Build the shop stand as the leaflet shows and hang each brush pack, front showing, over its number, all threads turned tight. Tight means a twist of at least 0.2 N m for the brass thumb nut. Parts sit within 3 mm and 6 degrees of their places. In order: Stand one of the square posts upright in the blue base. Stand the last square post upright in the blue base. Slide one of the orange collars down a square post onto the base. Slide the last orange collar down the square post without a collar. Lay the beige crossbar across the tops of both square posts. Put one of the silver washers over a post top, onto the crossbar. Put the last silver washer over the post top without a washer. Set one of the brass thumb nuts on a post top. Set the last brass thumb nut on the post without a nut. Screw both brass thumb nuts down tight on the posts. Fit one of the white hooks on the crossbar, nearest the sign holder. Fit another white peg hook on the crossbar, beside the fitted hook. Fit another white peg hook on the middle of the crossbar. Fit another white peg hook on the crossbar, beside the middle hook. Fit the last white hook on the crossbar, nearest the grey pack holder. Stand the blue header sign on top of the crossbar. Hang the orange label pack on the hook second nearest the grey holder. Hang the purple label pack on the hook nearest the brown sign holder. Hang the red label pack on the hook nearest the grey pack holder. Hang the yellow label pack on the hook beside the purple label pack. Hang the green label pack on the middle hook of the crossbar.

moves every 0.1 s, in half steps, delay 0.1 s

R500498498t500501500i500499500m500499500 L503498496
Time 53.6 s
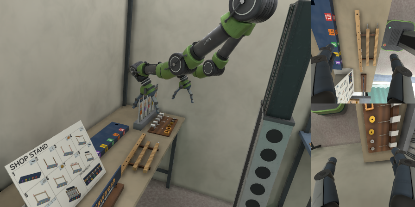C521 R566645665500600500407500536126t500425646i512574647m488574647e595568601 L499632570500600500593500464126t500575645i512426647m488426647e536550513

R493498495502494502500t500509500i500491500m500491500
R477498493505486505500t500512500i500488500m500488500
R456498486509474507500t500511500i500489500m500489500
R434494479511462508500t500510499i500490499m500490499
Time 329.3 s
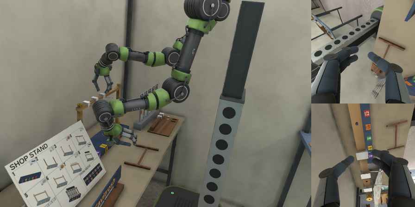C521 R434610577505600500592495461042t500470645i512529647m488529647e529557598 L485645492575561525434566535022t500520645i512481647m488481646e531580509

R538486533481552503500
R541490536477560505500
R547494539477564505500
R547496539475566505500
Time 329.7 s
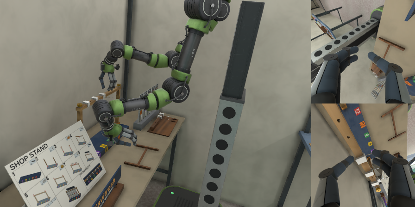C521 R440608582500599487576492435043t500470645i512529647m488530647e534563602 L485645492575561525434566535022t500520645i512481647m488481646e531580509

R549498539477566505500
R549500539477566505500
R549504539477566505500
R549506539477566505500
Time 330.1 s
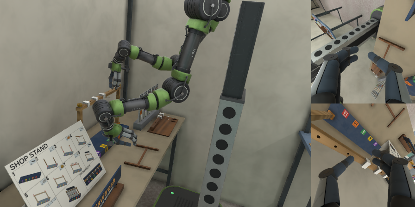C521 R447608588489596476546483413043t500470645i512529647m488530647e542569607 L485645492575561525434566535022t500520645i512481647m488481646e531580509

R549510539477566505500
R549510539477566505500
R551512539477566505500
R551512539479566507500
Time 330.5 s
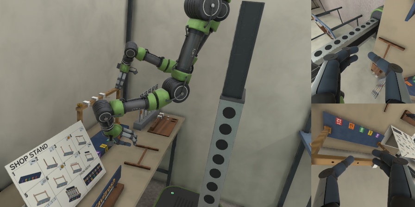C521 R455609594475592469510471405043t500470645i512529647m488530647e551574612 L485645492575561525434566535022t500520645i512481647m488481646e531580509

R551514539479566507500
R551516539479566507500
R553518538477566505500
R553518538477568505500
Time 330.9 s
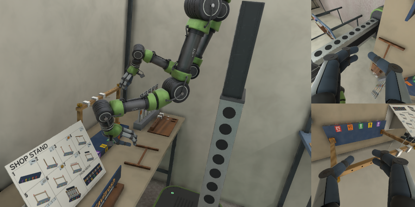C521 R463612601459587471475459413043t500470645i512529647m488530647e562578615 L485645492575561525434566535022t500520645i512481647m488481646e531580509

R553516538477568505500
R555516538477566505500
R555518538479566505500
R555518538479566505500
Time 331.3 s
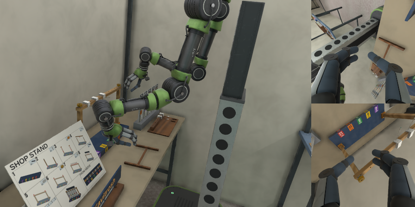C521 R471615607446582478445447435043t500470645i512529647m488530647e574580618 L485645492575561525434566535022t500520645i512481647m488481646e531580509

R555518538479568505500
R555516540479568505500
R555518540479568503500
R551516537479564503500
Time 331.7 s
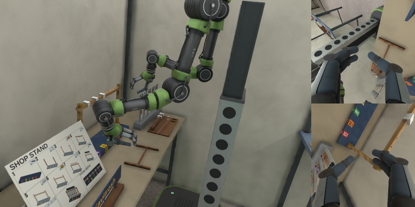C521 R480618614438578492427439468043t500470645i512529647m488530647e585582619 L485645492575561525434566535022t500520645i512481647m488481646e531580508

R537512527486544502500
R520506513492524501500
R507500505498508500500
hold
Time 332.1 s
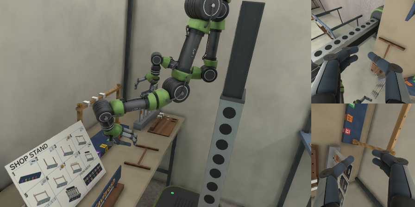C521 R486620618436577501423436492043t500470645i512529647m488530647e593582620 L485645492575561525434566535022t500520645i512481647m488481646e531580508

hold
hold
hold
R520506513494522501500
R537512527488544500500
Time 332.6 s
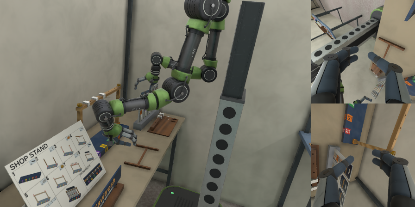C521 R486620618436577502423437492043t500470645i512529647m488530647e593582620 L485645492575561525434566535022t500520645i512481647m488481646e531580508

R547518537482562500500
R549518539480566501500
R547518541480568501500
R545518541480568499500
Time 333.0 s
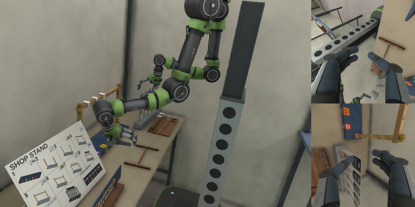C521 R492622624439578514425437521043t500470645i512529647m488530647e598581620 L485645492575561525434566535022t500520645i512481647m488481646e531580508

R541520540482568500500
R539522540482568500500
R537524539482568500500
R535524539480568499500
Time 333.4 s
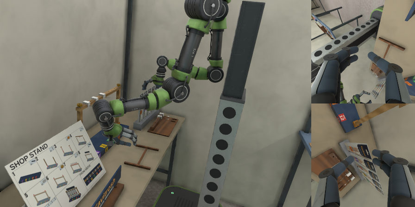C521 R499626631447580528441442556043t500470645i512529647m488530647e604580618 L485645492575561525434566535022t500520645i512481647m488481646e531580508

R533524537480568499500
R533526537482568500500
R531528537482568500500
R529530538482568500500
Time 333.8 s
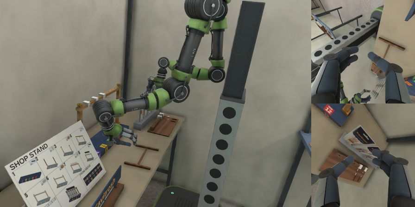C521 R505630638461584537469450581043t500470645i512529647m488530647e606580617 L485645492575561525434566535022t500520645i512481647m488481646e531580508

R527530538482568501500
R527532536482568501500
R527534536481568503500
R527536536481568503500
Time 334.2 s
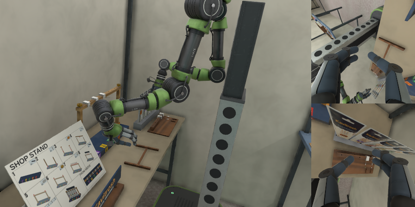C521 R510636644477589540504460591043t500470645i512529647m488530647e606580614 L485645492575561525434566535022t500520645i512481647m488481646e531580508

R525538538481568503500
R527540538483568504500
R527542538483568504500
R527544538483568506500
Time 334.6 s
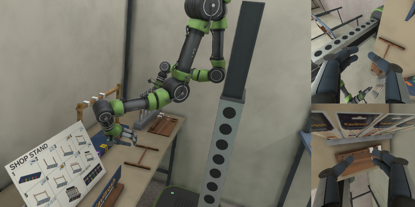C521 R514643650492593536542470586043t500470645i512529647m488530647e606580612 L485645492575561525434566535022t500520645i512481647m488481646e531580508

R529546536483568506500
R529546538485568508500
R529548538485568508500
R527548538487568508500
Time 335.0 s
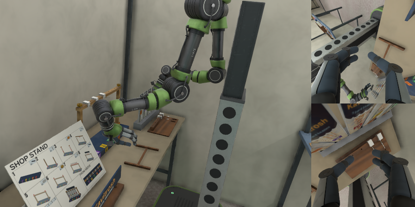C521 R519651657502596528574480565043t500470645i512529647m488530647e605580610 L485645492575561525434566535022t500520645i512481647m488481646e531580508

R527550538487568508500
R525552540487568508500
R525552540485568508500
R523552539487566508500
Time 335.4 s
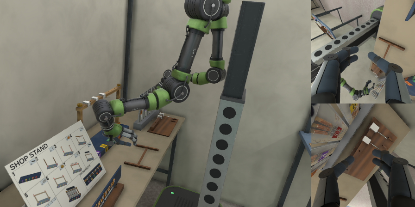C521 R523659663507598517594488531043t500470645i512529647m488530647e603580609 L485645492575561525434566535022t500520645i512481647m488481646e531580508

R521552539487566508500
R517552539486564510500
R513548536489556509500
R510544530491546509500
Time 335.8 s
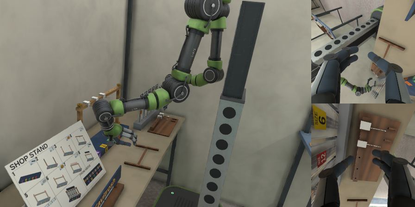C521 R527669669506600505600494493043t500470645i512529647m488530647e599580609 L485645492575561525434566535022t500520645i512481647m488481646e531580508

R505544519495532505500
R504544513497518504500
R503534505
R504518503500502500500
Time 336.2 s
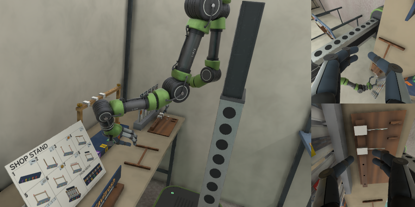C521 R527677673503600499596497471043t500470645i512529647m488530647e595581612 L485645492575561525434566535022t500520645i512481647m488481646e531580508

hold
hold
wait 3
R500500498
hold
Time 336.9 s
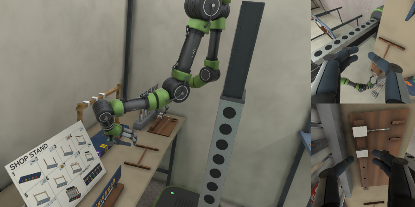C521 R528679674503600499595497470043t500470645i512529647m488530647e594581613 L485645492575561525434566535022t500520645i512481647m488481646e531580508

R500500498
hold
hold
R500512500
R500524500498502502500
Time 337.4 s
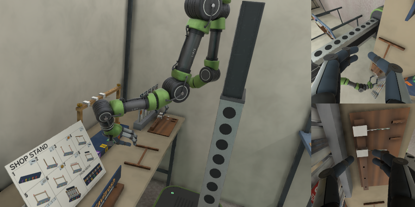C521 R527679673503600499595497470043t500470645i512529647m488530647e594581613 L485645492575561525434566535022t500520645i512481647m488481646e531580508

R500532500
R502534502
R500532502
R502530500
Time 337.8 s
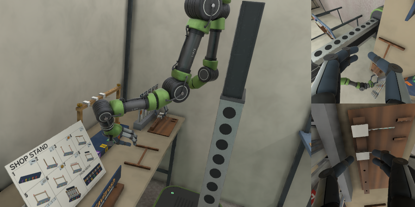C521 R527684673503600498595497470043t500470645i512529647m488530647e592581615 L485645492575561525434566535022t500520645i512481647m488481646e531580508

R502522498
R502510500
hold
Rt500504500i500496500m500495500
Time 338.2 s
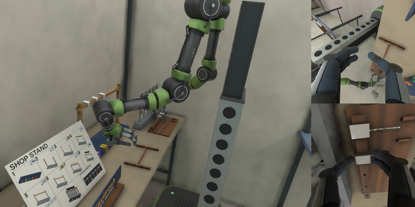C521 R527688673502600498595497470043t500470645i512529647m488530647e590582617 L485645492575561525434566535022t500520645i512481647m488481646e531580508

Rt500510500i500495500
Rt500505500i500495500m500495500
Rt500505500i500495500m500495500
Rt500499500i500495500m500495500
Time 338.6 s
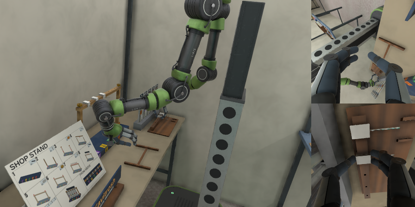C521 R527688673502600498595497470032t500476646i512525647m488525647e590582617 L485645492575561525434566535022t500520645i512481647m488481646e531580508

Rt500501500i500499500m500499500
Rt500505499i500498499m500498499
Rt500509497i500496498m500496498
R502498500t500510497i500494498m500494498
R502484500i500493498m500493498
R502468500
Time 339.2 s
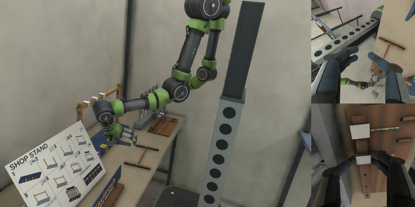C521 R527688673502600498595497470028t500478645i512523646m488523646e590582617 L485645492575561525434566535022t500520645i512481647m488481646e531580508

R502456500
R502456500
R502470498
hold
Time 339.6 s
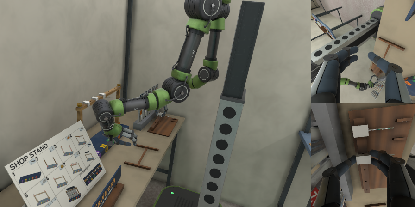C521 R527682673502600498595497470028t500478645i512523646m488523646e593581614 L485645492575561525434566535022t500520645i512481647m488481646e531580508

hold
hold
R501490496502490498500
R499478490506480497500
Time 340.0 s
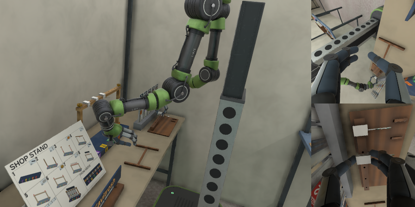C521 R527680673502600498595497470028t500478645i512523646m488523646e594581614 L485645492575561525434566535022t500520645i512481647m488481646e531580508

R499464482511468495500
R495454477513458494500
R490442472515448492500
R486434470517440492500
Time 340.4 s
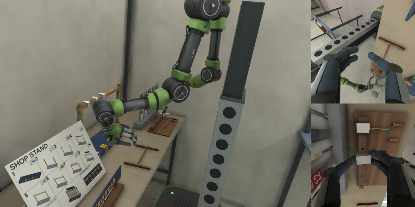C521 R527675671505600504599496485028t500478645i512523646m488523646e596581611 L485645492575561525434566535022t500520645i512481647m488481646e531580508

R484428470517436490500
R482428469517434490500
R478428471517434490500
R478430471517436492500
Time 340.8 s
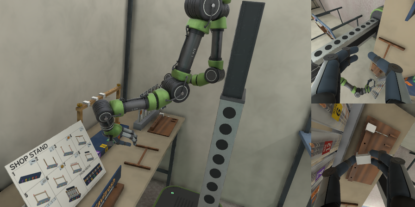C521 R524663666507598517597490521028t500478645i512523646m488523646e601580609 L485645492575561525434566535022t500520645i512481647m488481646e531580508

R476432470517436492500
R474432470519434493500
R472434470519434493500
R474436472519434495500
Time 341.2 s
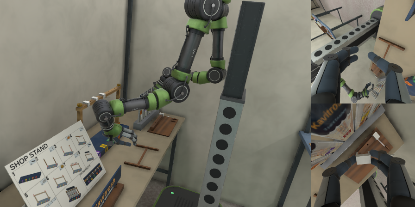C521 R519651661502595530582481554028t500478645i512523646m488523646e605580609 L485645492575561525434566535022t500520645i512481647m488481646e531580508

R474440472519436495500
R474442472519436495500
R472444472519436495500
R472446472521436497500
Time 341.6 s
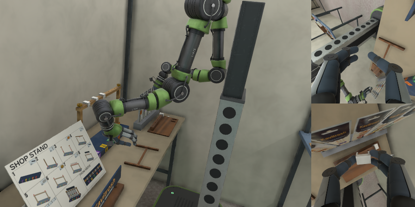C521 R514641657492591540555470578028t500478645i512523646m488523646e606579611 L485645492575561525434566535022t500520645i512481647m488481646e531580508

R474450472521436497500
R476452472523436497500
R476456472523436497500
R475458474522436499500
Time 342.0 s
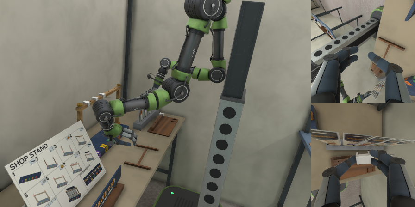C521 R509632652477586545521459589028t500478645i512523646m488523646e607580613 L485645492575561525434566535022t500520645i512481647m488481646e531580508

R475460474520434501500
R475462474520434501500
R476466472522436501500
R474468472522436501500
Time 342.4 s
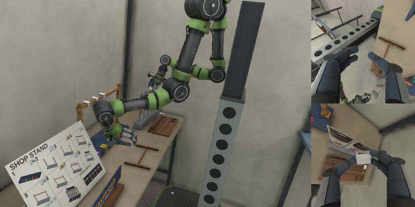C521 R504625647459580544487447584028t500478645i512523646m488523646e607580614 L485645492575561525434566535022t500520645i512481647m488481646e531580508

R474470470522436501500
R472472470522436501500
R472476468522436501500
R470478468520434501500
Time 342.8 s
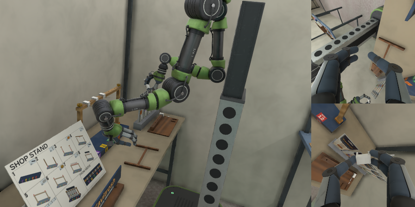C521 R498620642444575536458437565028t500478645i512523646m488523646e606580616 L485645492575561525434566535022t500520645i512481647m488481646e531580508

R470478468520434501500
R472480470518438502500
R481486477514456502500
hold
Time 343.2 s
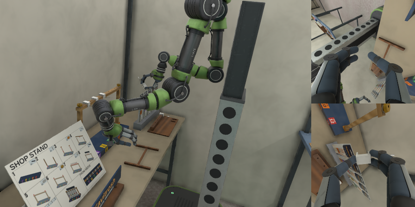C521 R493616636432571520438430537028t500478645i512523646m488523646e603580617 L485645492575561525434566535022t500520645i512481647m488481646e531580508

hold
hold
hold
hold
hold
